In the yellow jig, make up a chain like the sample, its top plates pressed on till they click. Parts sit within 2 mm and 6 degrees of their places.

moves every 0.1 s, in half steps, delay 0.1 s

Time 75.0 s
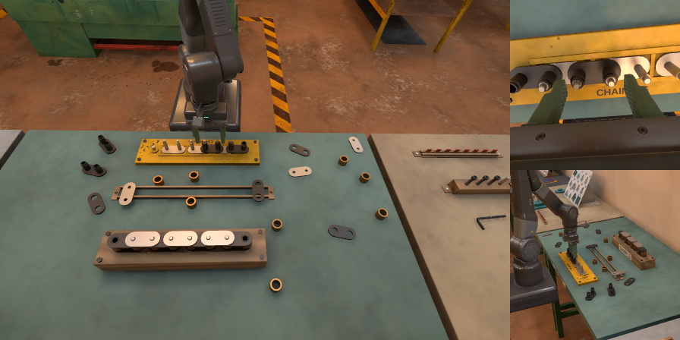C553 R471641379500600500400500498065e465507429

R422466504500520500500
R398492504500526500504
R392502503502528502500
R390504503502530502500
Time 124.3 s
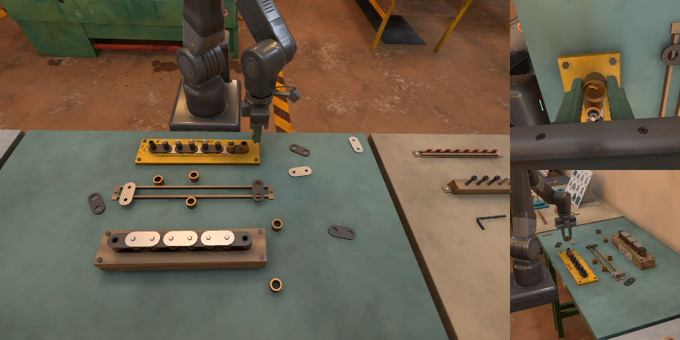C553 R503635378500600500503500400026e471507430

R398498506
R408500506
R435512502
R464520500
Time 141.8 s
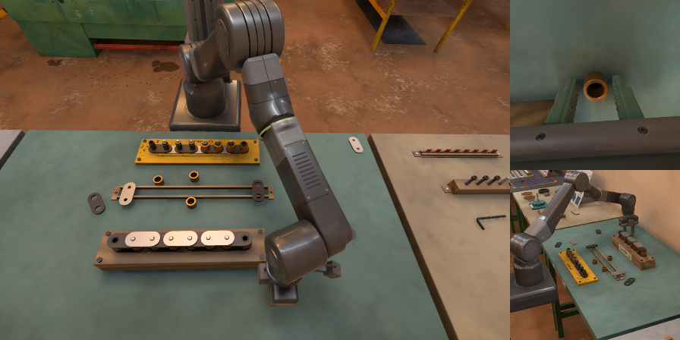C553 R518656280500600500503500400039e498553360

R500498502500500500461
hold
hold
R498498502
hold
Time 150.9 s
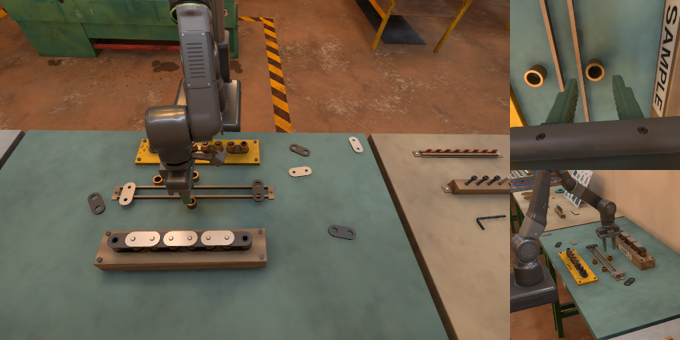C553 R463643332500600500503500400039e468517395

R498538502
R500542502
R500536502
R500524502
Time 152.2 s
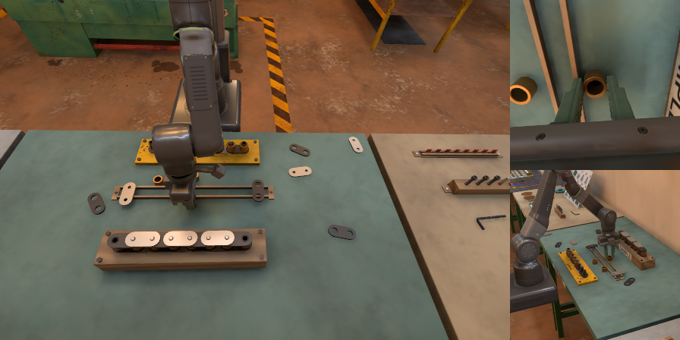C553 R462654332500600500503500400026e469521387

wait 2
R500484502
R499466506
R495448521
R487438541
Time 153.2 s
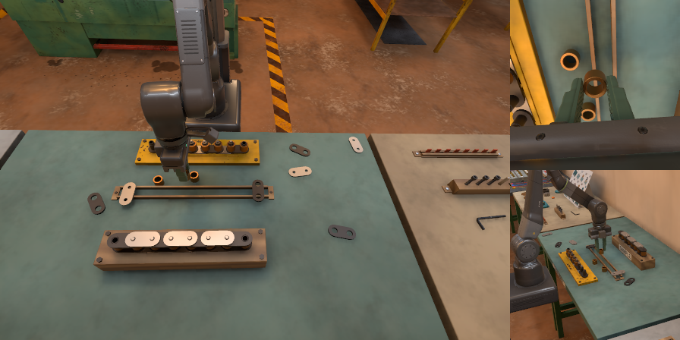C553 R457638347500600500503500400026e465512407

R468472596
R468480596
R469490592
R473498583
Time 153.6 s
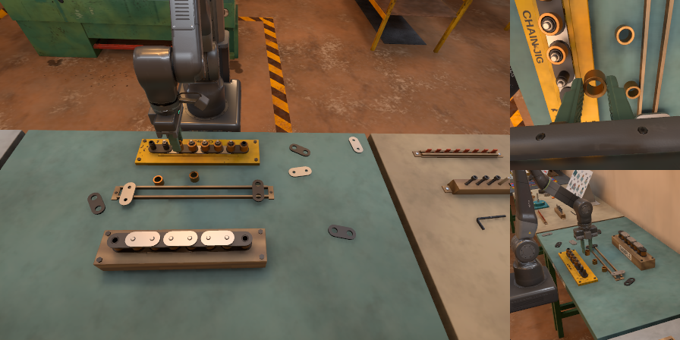C553 R451633368500600500503500400026e461507428

R481510556
R491520531
R496516512
hold
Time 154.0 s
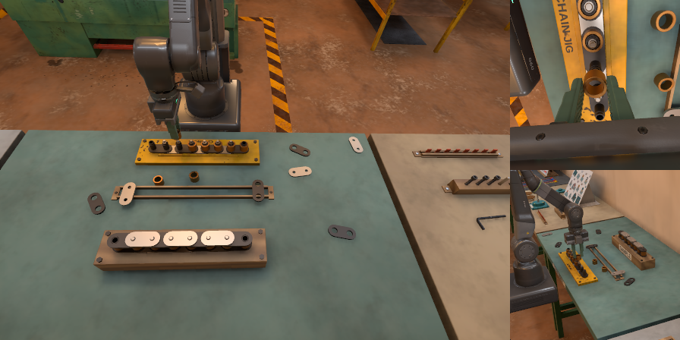C553 R447636379500600500503500400026e460506437

hold
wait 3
R500500498
hold
hold
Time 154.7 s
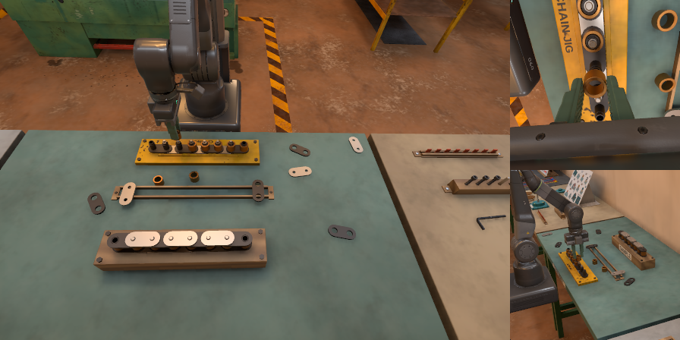C553 R447636378500600500503500400026e460506436

R500500500
hold
R500502500
R500510500
R500518500
R500520500
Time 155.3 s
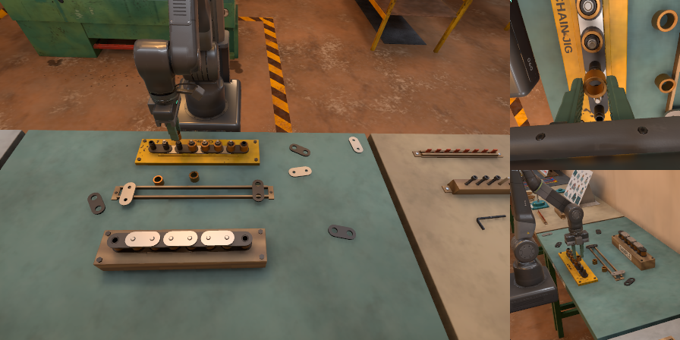C553 R447637378500600500503500400026e460506435

R500520500
R500520500
R500520500
R502522502
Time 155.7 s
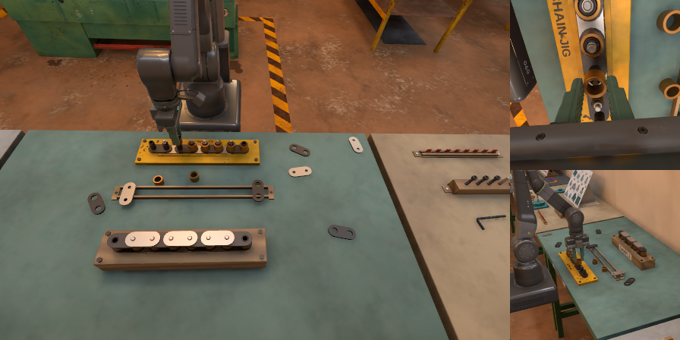C553 R447642378500600500503500400026e460507429

R502522502
R500520500
R500516500
R500510500
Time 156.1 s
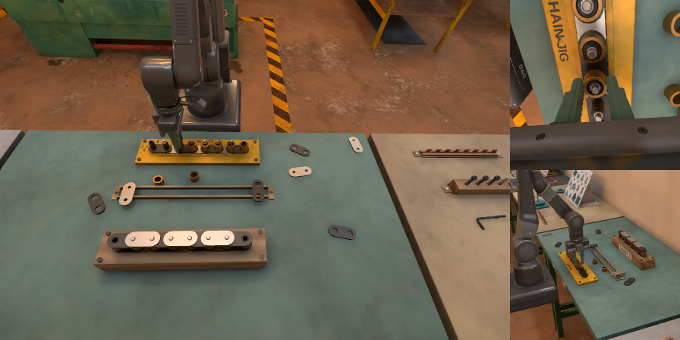C553 R447647378500600500503500400026e461508422

hold
hold
R500500500500500500513
hold
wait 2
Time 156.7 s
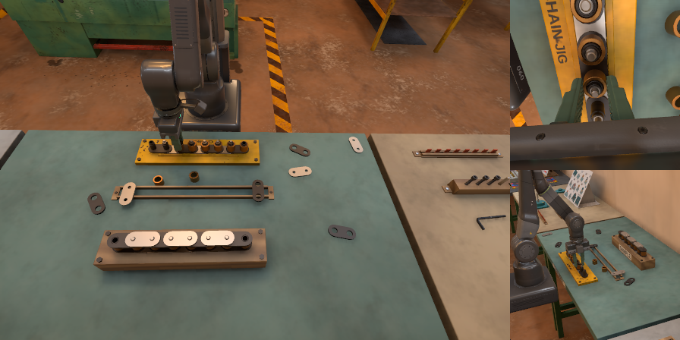C553 R447648378500600500503500400026e461508420

hold
hold
R500498500
R500482502
R502462498
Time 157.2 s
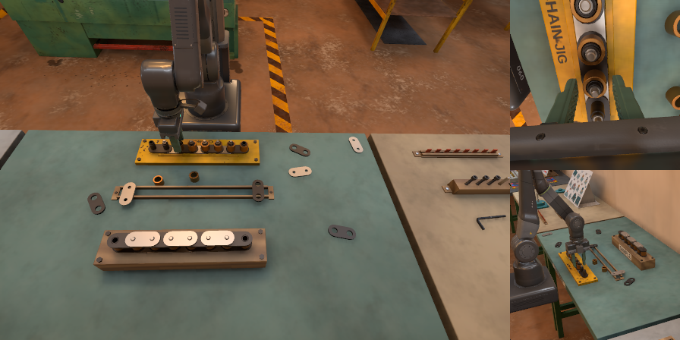C553 R447648378500600500503500400039e461508421

R508442485
R520434467
R536460439
R550494415
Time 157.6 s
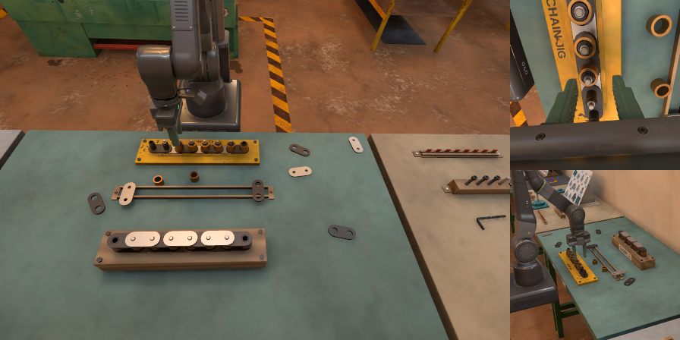C553 R449637375500600500503500400039e460507432

R553516407
R547524418
R531530448
R514534478
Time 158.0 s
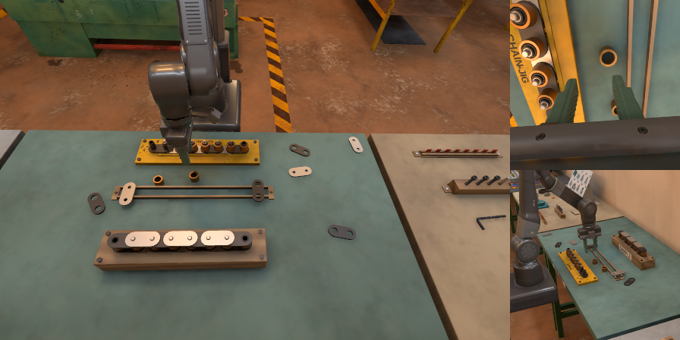C553 R460638357499600501503501400039e464509416

R503524494
hold
hold
hold
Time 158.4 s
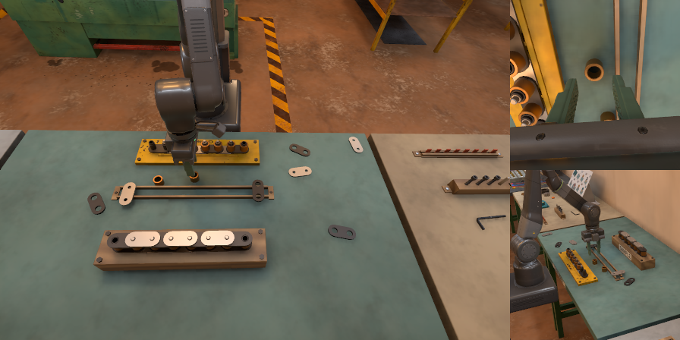C553 R461643353500600500503500400039e466511410

hold
R500512502
R500528502
R500540500
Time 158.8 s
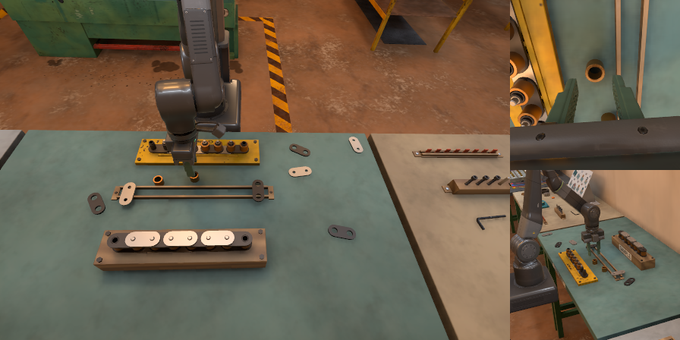C553 R461645354500600500503500400039e466511409

R500542500
R500534502
R500524502
R500512502
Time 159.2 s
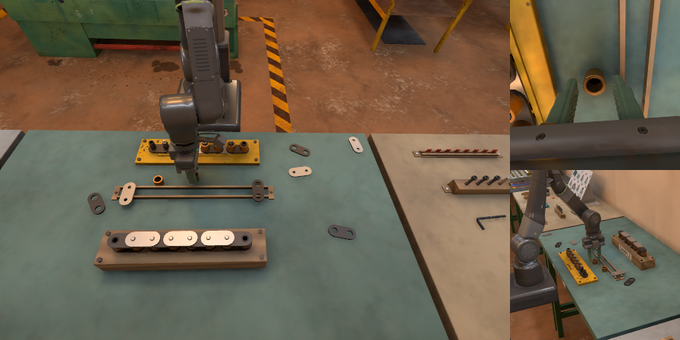C553 R461653354500600500503500400039e468514401

hold
hold
R500500502500500500461
hold
hold
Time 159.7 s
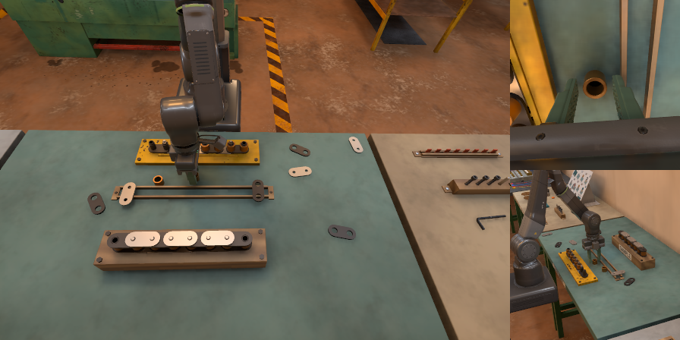C553 R461654354500600500503500400039e468515399

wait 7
R500498502
hold
hold
hold
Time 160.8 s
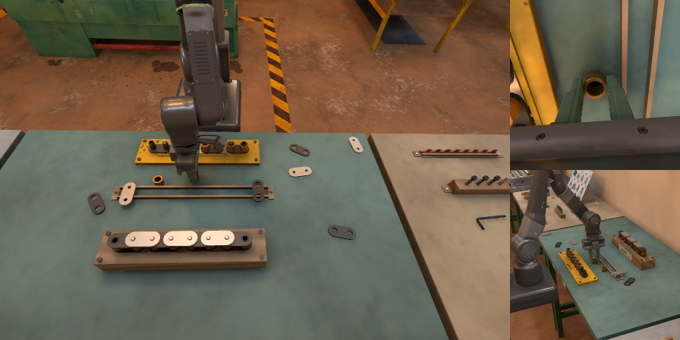C553 R461654354500600500503500400026e468515399

R500482502
R498462502
R495438507
R488422514
R468424533
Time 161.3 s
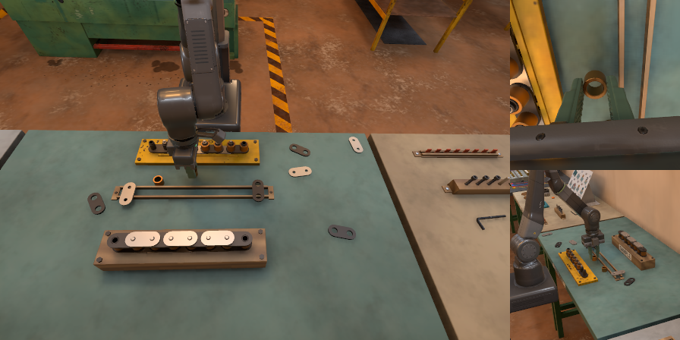C553 R461647354500600500503500400026e467512407

R449440551
R435466565
R430486572
R430498572
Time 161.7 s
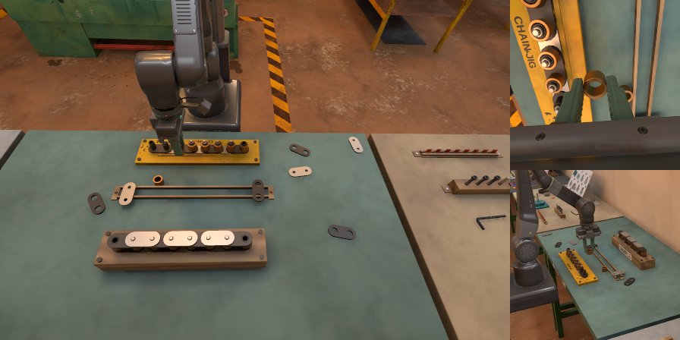C553 R451634364500600500503500400026e461507426

R437502565
R456512546
R476520524
R491518509
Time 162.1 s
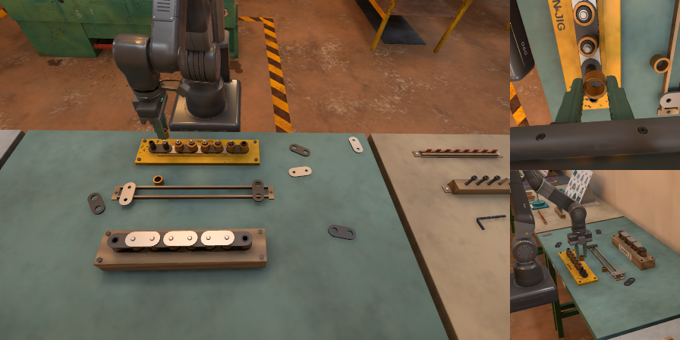C553 R438634377500600500503500400026e459506435

hold
hold
hold
R500508500
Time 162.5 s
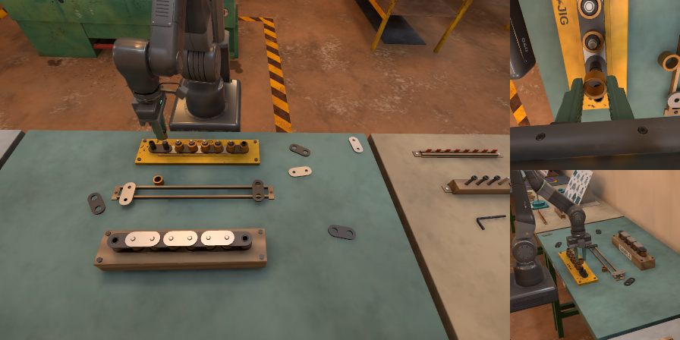C553 R437636378500600500503500400026e459506433

R500518500
R500522500
R500520500
R500520500
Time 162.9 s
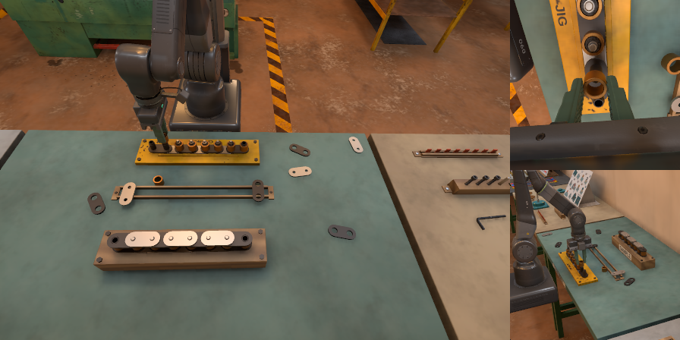C553 R437640378500600500503500400026e458507429

R500520502
R500522500
R500524500
R500522500
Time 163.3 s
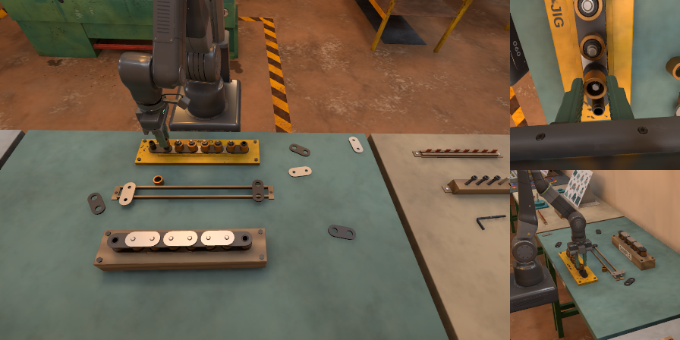C553 R437645378500600500503500400026e458508423

R500516502
R500508502
hold
hold
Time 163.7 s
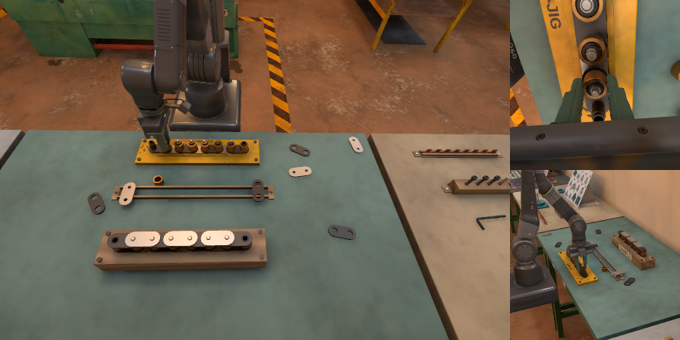C553 R437648378500600500503500400026e457509418

R500500500500500500513
hold
hold
hold
R500496500
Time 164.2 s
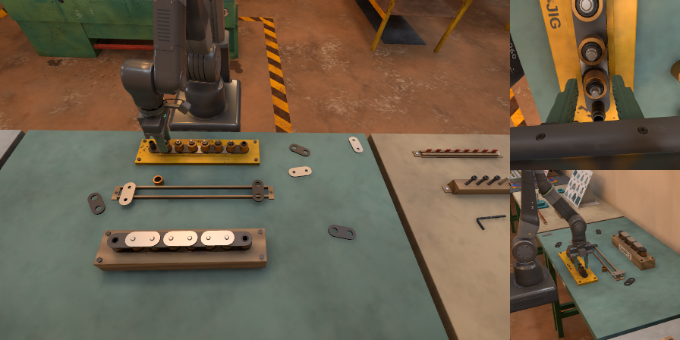C553 R437648378500600500503500400039e457509418

R500480502
R500462498
R501442482
R500434460
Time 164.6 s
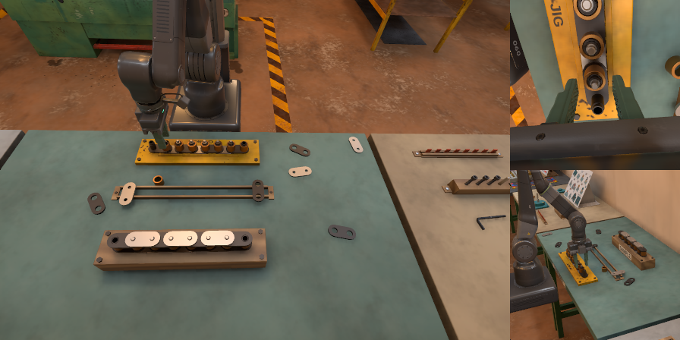C553 R437642377500600500503500400039e458508424

R499458429
R499492403
R499516392
R499524403
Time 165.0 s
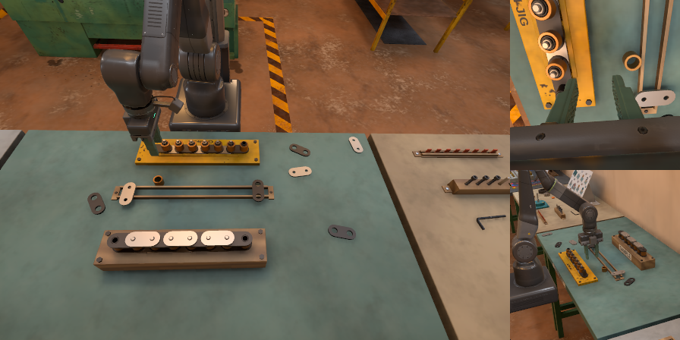C553 R437636361500600500503500400039e458508422

R500530437
R500534472
R501522494
R500508500
